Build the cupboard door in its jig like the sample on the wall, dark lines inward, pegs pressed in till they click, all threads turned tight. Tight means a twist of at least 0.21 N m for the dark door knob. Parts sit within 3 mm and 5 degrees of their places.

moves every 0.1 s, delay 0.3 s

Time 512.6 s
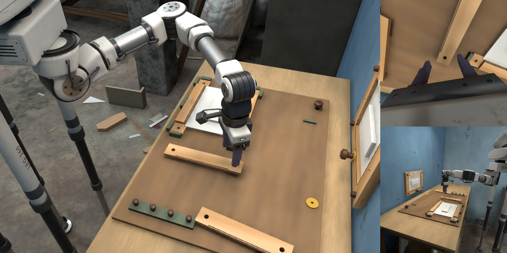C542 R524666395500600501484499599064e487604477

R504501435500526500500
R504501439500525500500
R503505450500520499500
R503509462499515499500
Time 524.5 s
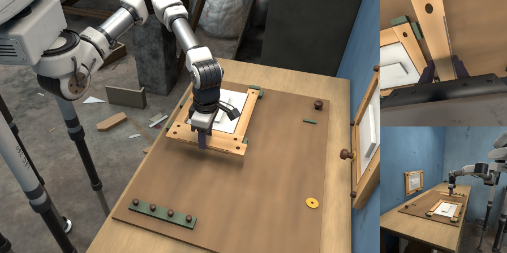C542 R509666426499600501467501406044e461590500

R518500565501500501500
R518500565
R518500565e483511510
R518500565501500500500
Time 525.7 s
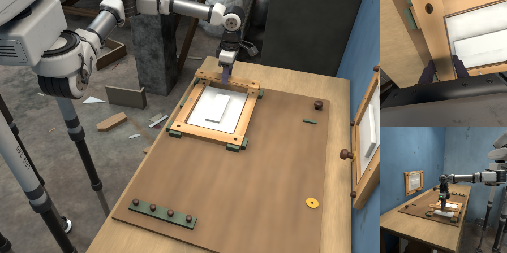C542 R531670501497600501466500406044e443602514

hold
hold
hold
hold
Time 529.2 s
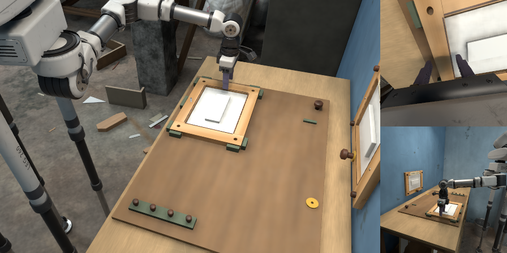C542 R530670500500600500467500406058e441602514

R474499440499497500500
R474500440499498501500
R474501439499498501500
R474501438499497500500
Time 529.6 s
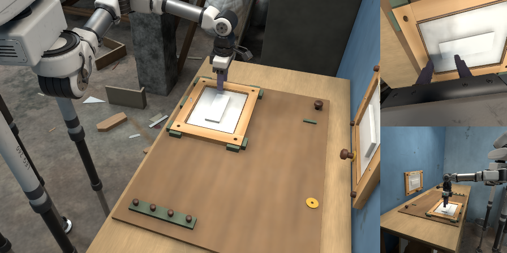C542 R520666478500600501470501405030e437595514

R473500439499497500500
R473499440499497500500
R474500439e526497489
R474500439500498501500e534512490
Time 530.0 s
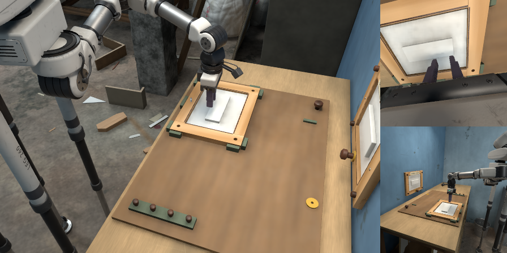C542 R509667453500600501474501404029e441591511

R474500439499497501500e538511485
R473500440499497500500e539500477
R473500440500498500500e542492470
R472500441500498501500e544492464
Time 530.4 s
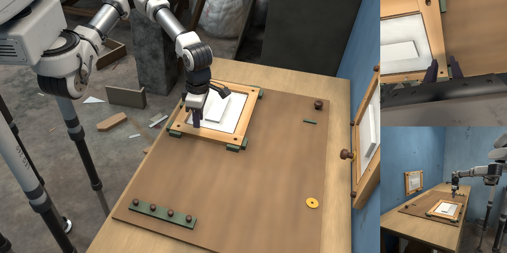C542 R499667431500600501476501403029e455592506

R470500442499497501500e547508461
R466499444499497500500e545510458
R462500447500497500500e542503450
R459500450
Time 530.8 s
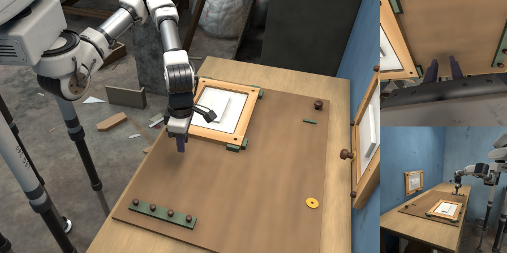C542 R487667406500600501480501402029e473591491

R456500453499498501500
R460504461499498501500
R467509470500498501500
R479513482
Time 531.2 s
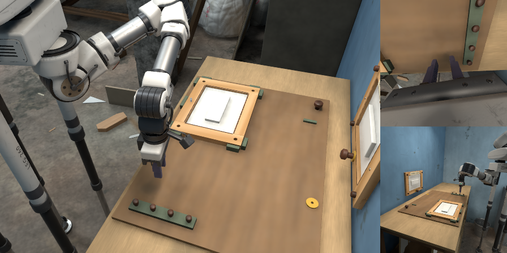C542 R471667383501600501483501401029e489590467

R491513492
R497508498
hold
hold
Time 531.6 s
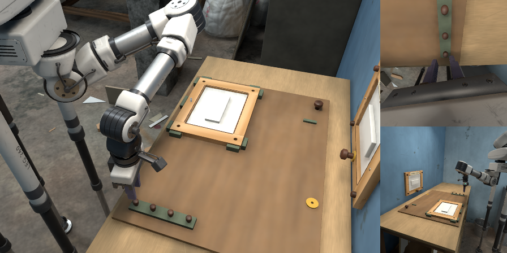C542 R459671372500600501485501401029e494590452

hold
hold
R501508500
R502515499
R501517499
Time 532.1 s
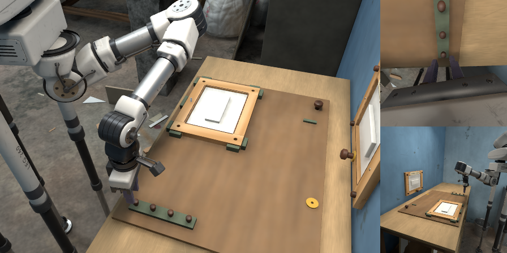C542 R458672372500600501485501401029e494590452

R501514499499500499471
R501508500
R500503500
R500501500
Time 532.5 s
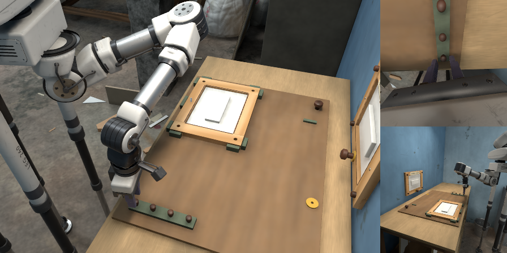C542 R459678372500600501485501401029e496593450

hold
hold
hold
hold
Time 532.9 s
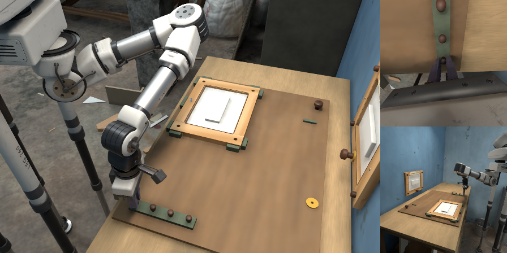C542 R459679372501600500485500401014e496593450

R500493500
R501483501
R505469505e492490517
R512462513e491503531
R524470527e486512549
R535485541e476513562
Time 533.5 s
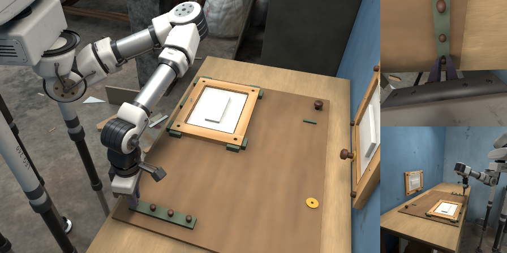C542 R459674372501600500485500401014e494591454

R541495549e467511566
R541498553500499499500e461512563
R536499556
R530500560
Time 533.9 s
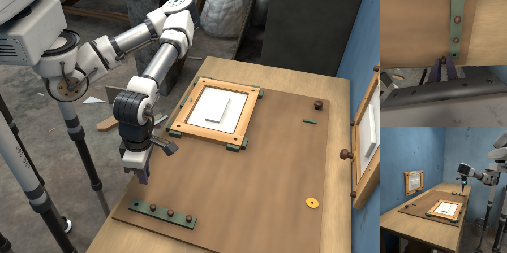C542 R473664388500600500485500401014e485595478

R520500563e442502550
R512500565e436501546
R504500566
R499501565
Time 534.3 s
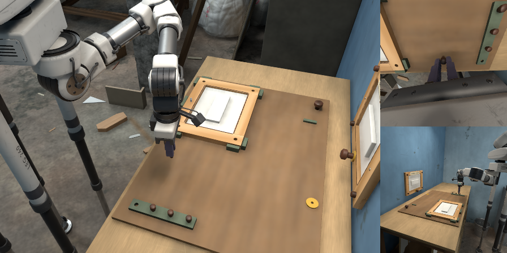C542 R485664409500600499486499401014e464599502

R497504558
R498508547
R499511529
R499512513
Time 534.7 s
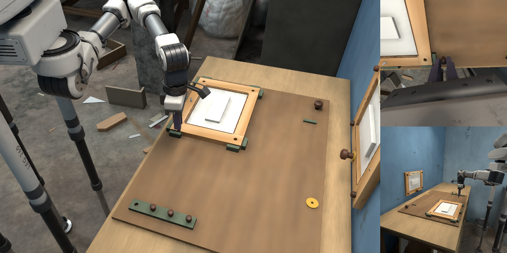C542 R486664437500600499486499401014e436603516

R500508503
hold
R500500500500500499500
R500500500
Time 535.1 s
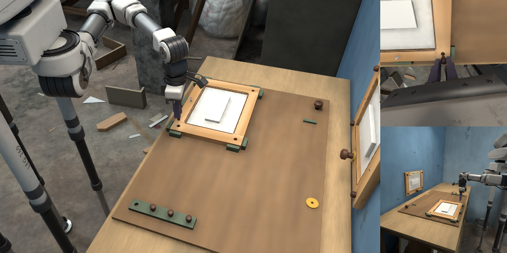C542 R486668448500600500486500401014e428605518

hold
hold
R499506500
R498513501500501500500
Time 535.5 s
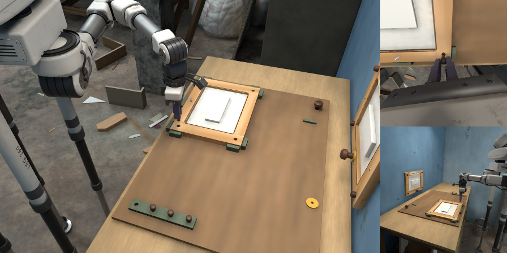C542 R486669448501600500486500401014e428605518

R498515500
R499514500
R500511500
R500509500
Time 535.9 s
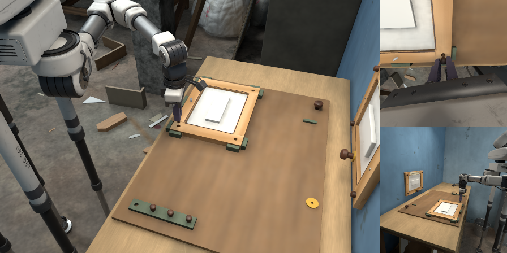C542 R485673448501600500485500401014e428607519

R500507500
R500504499
R500502500
hold
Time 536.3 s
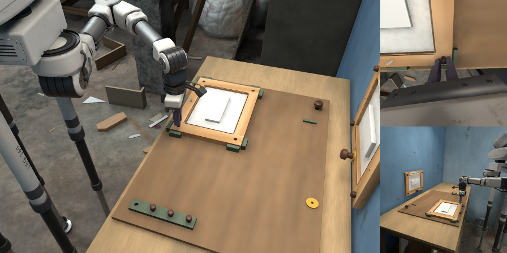C542 R485677448501600500485500401014e428609519

hold
R500501500500500500512
hold
hold
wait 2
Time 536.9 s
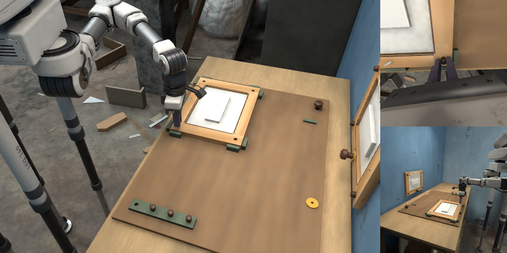C542 R485677448501600500485500401014e429609519

hold
R500499500
R500496499
R500492498501500501500
R500491495
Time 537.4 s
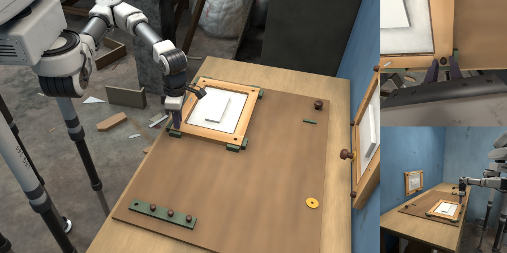C542 R485677448501600500485500401026e429609519

R500494491
R499498491
R499501492
R499504496
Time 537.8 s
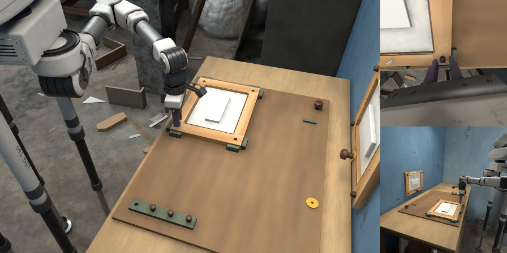C542 R485674446500600501485501401026e431607518

R500507498
R500509500
R500510500
R500511499e500509502
